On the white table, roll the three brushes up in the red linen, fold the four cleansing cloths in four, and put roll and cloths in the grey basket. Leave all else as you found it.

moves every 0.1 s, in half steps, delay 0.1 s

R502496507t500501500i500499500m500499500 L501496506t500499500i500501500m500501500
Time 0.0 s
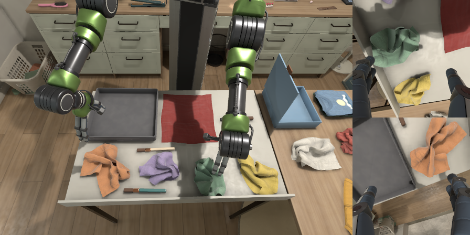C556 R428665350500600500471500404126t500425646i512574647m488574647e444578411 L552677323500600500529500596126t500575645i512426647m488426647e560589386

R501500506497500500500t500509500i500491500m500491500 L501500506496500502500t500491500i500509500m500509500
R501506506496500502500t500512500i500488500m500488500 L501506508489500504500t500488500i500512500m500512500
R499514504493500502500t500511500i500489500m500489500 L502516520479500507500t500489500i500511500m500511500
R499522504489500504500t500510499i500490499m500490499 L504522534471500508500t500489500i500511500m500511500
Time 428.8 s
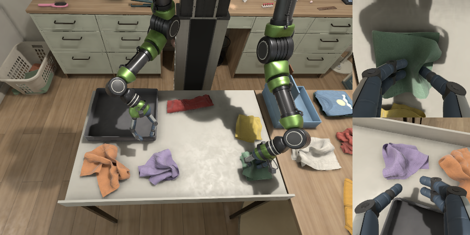C556 R476689349519575436407494465032t500475645i512524646m488524647e496621446 L596706324499600497400499497033t500527645i512478646m488476647e601617405

Lt500503500i500493500
hold
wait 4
L499496502
hold
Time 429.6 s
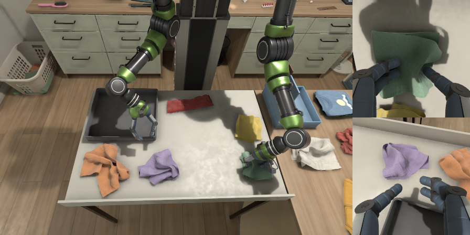C556 R476689349519575436407494465032t500475645i512524646m488524647e496621446 L596706324499600497400499497042t500530645i512471646m488471646e601617405

hold
L500498503
hold
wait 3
L499486502
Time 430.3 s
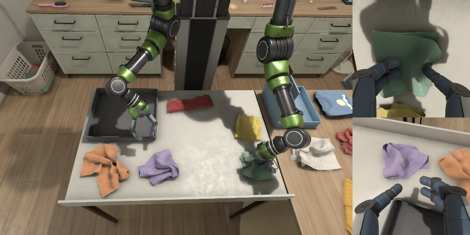C556 R476689349519575436407494465032t500475645i512524646m488524647e496621446 L596706324499600497400499497042t500530645i512471646m488471646e601618405

L496472502
L490456503
L485444503498500499500
L477440507496502499500
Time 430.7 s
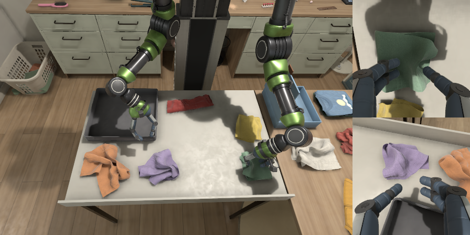C556 R476689349519575436407494465032t500475645i512524646m488524647e496621446 L595701324499600496400499497042t500530645i512471646m488471646e600618408

L470440512494506498500
L464444517488510498500
L458448520484512498500
L456454526481514498500
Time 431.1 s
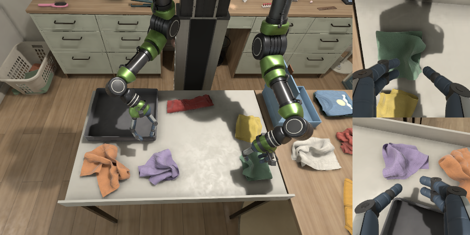C556 R476689349519575436407494465032t500475645i512524646m488524647e496621446 L590691326500600491400501502042t500530645i512471646m488471646e598620415

L452458531480514497500
L452466531480516497500
L455472528481516498500
L464480523484514498500
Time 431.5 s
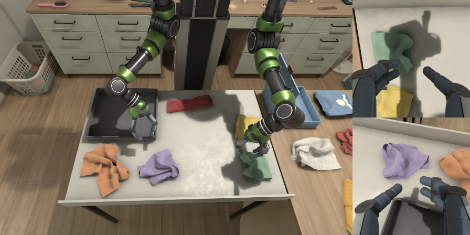C556 R476689349519575436407494465032t500475645i512524646m488524647e496621446 L582685330501598480401503510042t500530645i512471646m488471646e596622426

L474486517488510498500
L484492510
hold
L498498503
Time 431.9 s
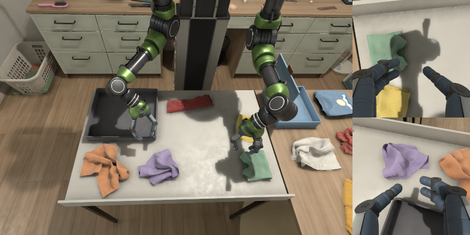C556 R476689349519575436407494465032t500475645i512524646m488524647e496621446 L578684332501597475401505514042t500530645i512471646m488471646e596622430

L500498503
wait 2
B500497500
B500488500
L499498502498500499500 B500474500
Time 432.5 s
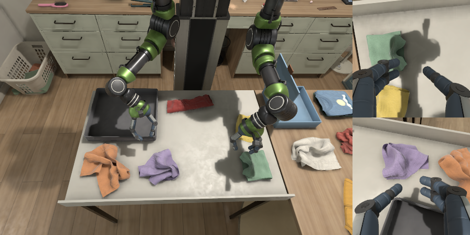C556 R475689349519575436407494465032t500475645i512524646m488524647e494621446 L577684332500597475401504514042t500530645i512471646m488471646e594622430

B500461500
R489502501500500497500 B500450500
B500443500
B500439500
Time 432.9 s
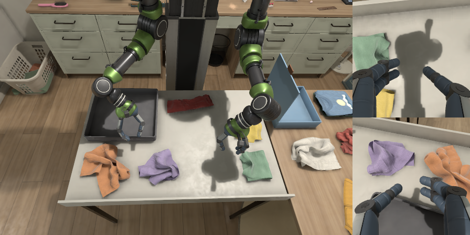C556 R456689348519574436406494465032t500475645i512524646m488524647e475621445 L558683331501597474401505514042t500530645i512471646m488471646e575622430

B500439500
B500442500
B500448500
B500458500
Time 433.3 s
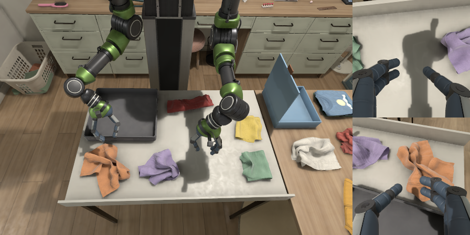C556 R431689347520574436406495465032t500475645i512524646m488524647e451621445 L533683331502597474401505514042t500530645i512471646m488471646e551622429

B500470500
B500483500
hold
hold
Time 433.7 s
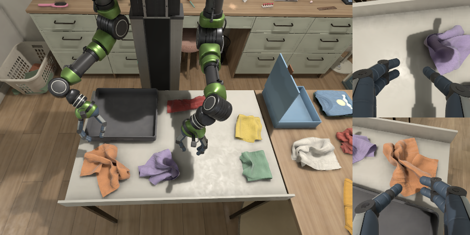C556 R422689347520574436406495465032t500475645i512524646m488524647e443621445 L524683330502597474401506514042t500530645i512471646m488471646e543622428

hold
hold
hold
hold
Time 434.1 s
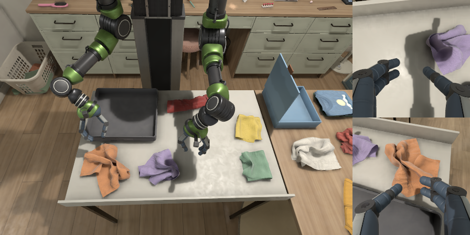C556 R424689347519574436407494465032t500475645i512524646m488524647e443621444 L526684330501597474401505514042t500530645i512471646m488471646e543622428

hold
hold
L503500502
hold
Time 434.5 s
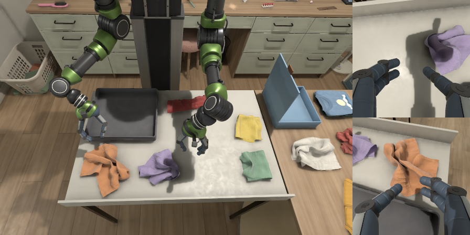C556 R423689347520574436406495465032t500475645i512524646m488524647e443621444 L525683330501597474401505514042t500530645i512471646m488471646e543622428

hold
R499500502
hold
L493498502t500504500i500496500m500496500
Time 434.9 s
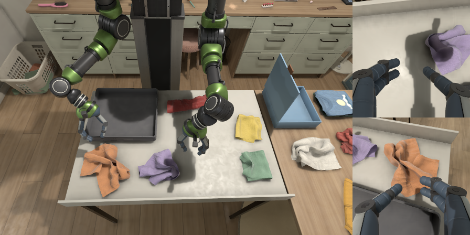C556 R423689347520574436407494465032t500475645i512524646m488524647e443621444 L525683330501597474401505514042t500530645i512471646m488471646e543622429

R500498503 L482498503502496501500
L465500503502494501500
L448502505503490502500
L438504504503490502500
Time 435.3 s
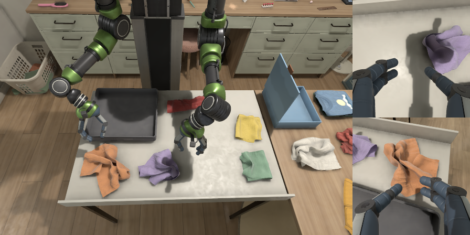C556 R423689347520574436407494465032t500475645i512524646m488524647e443621444 L522684330501597475401505512049t500534645i512468646m488467646e543622429

L431506504505488504500
L429508505505488504500
L429510505506490505500
L429514505506490505500
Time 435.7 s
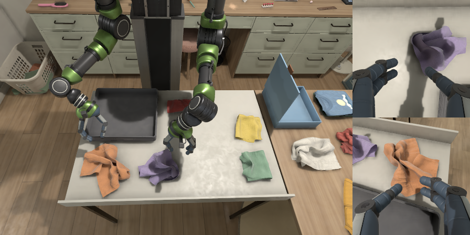C556 R423689347520574436407494465032t500475645i512524646m488524647e443621444 L510685331502598478400503505050t500534645i512467646m488467646e542622427

L432516505506490505500
L433522503506492502500
L438528501508492503500
L443536501508494503500
